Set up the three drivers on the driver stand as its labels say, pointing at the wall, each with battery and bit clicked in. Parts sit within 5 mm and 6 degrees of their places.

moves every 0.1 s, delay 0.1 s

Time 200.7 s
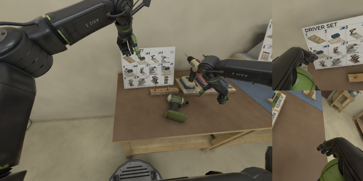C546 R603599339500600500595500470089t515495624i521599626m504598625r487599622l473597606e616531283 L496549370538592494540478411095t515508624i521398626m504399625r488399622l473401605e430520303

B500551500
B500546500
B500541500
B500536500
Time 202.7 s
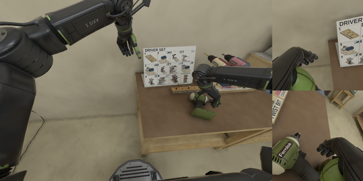C546 R601612339500600499595500470076t515502624i521595625m504592625r487595622l473588609e613535288 L496549370538592494540478411095t515508624i521398626m504399625r488399622l473401605e430520303

R499529499t500506500i500494500m500495500r500496500e498518506
R499522499t500505500i500494500m500495500r500496500l499503498e498516505
R499512499t500505500i500494500m500495500r500496500l499503498e499512503
Rt500505500i500494500m500495500r500495500l499508498
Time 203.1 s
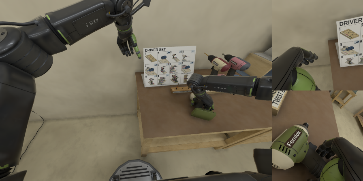C546 R600625340500600499595500470062t515509624i521586625m504586625r487589622l474583611e612543290 L496549370538592494540478411095t515508624i521398626m504399625r488399622l473401605e430520303

Rt500504500i500495500m500495500r500495500
Rt500504500i500495500m500495500r500495500
Rt500504500i500495500m500495500r500495500
Rt500504500i500495500m500495500r500495500
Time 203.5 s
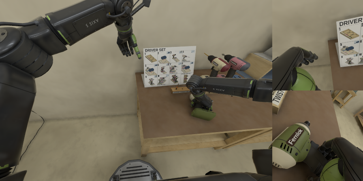C546 R600627340500600500595500470050t515514624i521579625m504580625r487584622l473590609e612544290 L496549370538592494540478411095t515508624i521398626m504399625r488399622l473401605e430520303

Rt500503500i500495500m500495500r500495500
Rt500503500i500496500m500495500r500495500
Rt500503500i500496500m500495500r500495500
Rt500503500i500496500m500495500r500495500
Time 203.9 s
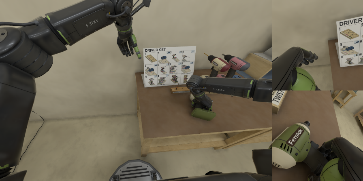C546 R600627340500600499595500470040t515518624i521573625m504574625r488578622l473590609e612544290 L496549370538592494540478411095t515508624i521398626m504399625r488399622l473401605e430520303

Rt500498500i500496500m500495500r500495500
Ri500496500m500495500r500494500
Ri500496500m500495500r500494500
Ri500496500m500495500r500494500
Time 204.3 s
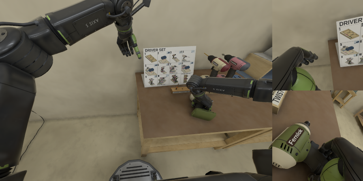C546 R600627340500600500595500470035t515519624i521569625m504567625r488571622l473590609e612544290 L496549370538592494540478411095t515508624i521398626m504399625r488399622l473401605e430520303

Ri500501500m500495500r500494500
R499499499m500495500r500494500
Rm500495500r500494500
Rm500495500r500494500
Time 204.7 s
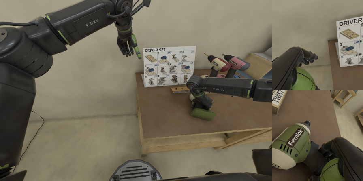C546 R600627340500600500595500470033t515518624i521568625m504561625r488564622l473590609e612544290 L496549370538592494540478411095t515508624i521398626m504399625r488399622l473401605e430520303

Rm500495500r500494500
Rm500494499r500494500
Rm500494499r500494499
Rm500494499r500499499
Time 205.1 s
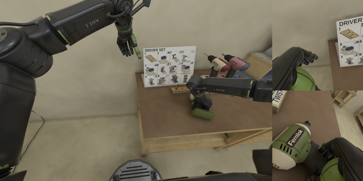C546 R600627340500600500595500470031t515517624i521569625m504557626r488557622l473590609e612544290 L496549370538592494540478411095t515508624i521398626m504399625r488399622l473401605e430520303

Rt500507500i500497500m500498499
Rt501522496i500489498m500495497l500499500
Rt503537488i500481494m500491494r500496498l500498501
Rt505543481i499479492m501487493r500495498l500497501
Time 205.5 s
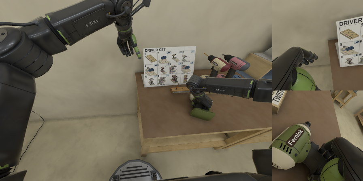C546 R600627340500600500595500470023t515522624i521566625m504555626r488556621l472590609e612544290 L496549370538592494540478411095t515508624i521398626m504399625r488399622l473401605e430520303

Rt504538483i499480492m501487493r501494497l500497501
Rt504537484i499479492m501485494r501494498
Rt503535484i500478491m501485493l501499500
Ri500478492
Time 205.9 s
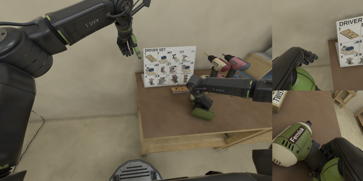C546 R600627340500600500595500470014t516529622i520564624m504553625r488555621l472587610e612545290 L496549370538592494540478411095t515508624i521398626m504399625r488399622l473401605e430520303

R499495499
R500494498
hold
hold
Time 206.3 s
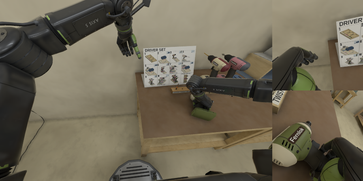C546 R600627339500600500595500470014t516529622i521564624m501552625r488554621l473587610e612544290 L496549370538592494540478411095t515508624i521398626m504399625r488399622l473401605e429520303

hold
R499491499 L498499499
R499485499t502535484r501494498l499499500 L497499500
R499476499 L496499500500499500500
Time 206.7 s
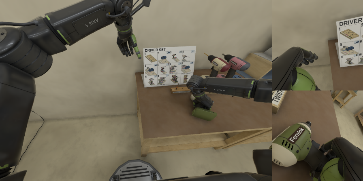C546 R600626339500600499595500470014t516529622i521564624m502552625r488554621l473587610e612544290 L496549370538592494540478411095t515508624i521398626m504399625r488399622l473401605e429520303

R498468500501500499500 L496499499
R494461500503499499500t502535485i499476491l498500500
R488462500505498500500 L498498498500500499500
R478466502510496500500
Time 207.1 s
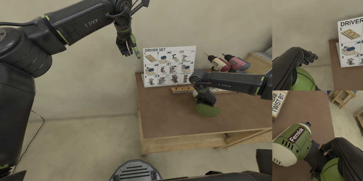C546 R599615339500600500596501470014t516529622i521565624m502552625r488554621l473586610e614541287 L495549371538592494541478411095t515508624i521398626m504399625r488399622l473401605e429520303

R469469503514495500500 L498499499
R463470505516494501500
R462472505517493501500e495489503
R460475505517493501500e493489506
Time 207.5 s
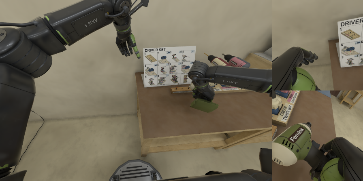C546 R587603342497598518597507478014t516530622i520565625m501552625r488554621l473586610e614537286 L495549371538592494540478411095t515508624i521398626m504399625r488399622l473401605e429521303

R459477504517493501500t501534485m504486492l498500500e489490510
R457482504518493501500
R456487503518493501500
R455491503517493501500
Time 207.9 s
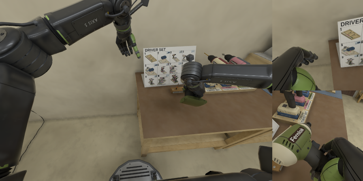C546 R570594346492590542599513491014t516530622i520565624m502552625r488554621l472585610e610533289 L495549371538592494540478411095t515508624i521398626m504399625r488399622l473401605e429520303

R454493503517493501500
R454493503517493501500
R455493502517493501500e469497524
R455493503517493501500
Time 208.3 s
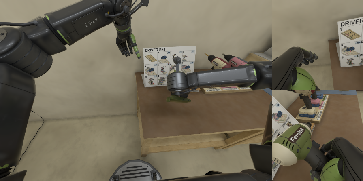C546 R550592348485577562599516505014t515530622i520565624m502552625r488554621l472585610e601532299 L495549371538592494540478411095t515508624i521398626m504399625r488399622l473401605e429520303

R455494503517493501500
R455494503517493501500t501534486m504485492l498501500
R455493504517493501500e454497520
R455494504518493501500e449491517
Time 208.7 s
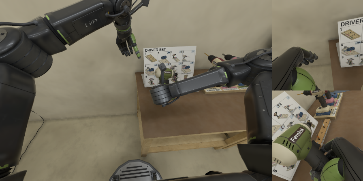C546 R528590351474557578597515521014t515530622i520565624m502552625r488554621l471586610e580532312 L495549371538592494540478411095t515508624i521398626m504399625r488399622l473401605e430520303

R455493504518493501500e446489513
R455494504516494501500e447492510
R457491506514494501500e453497506
R466489510510496501500e469500503
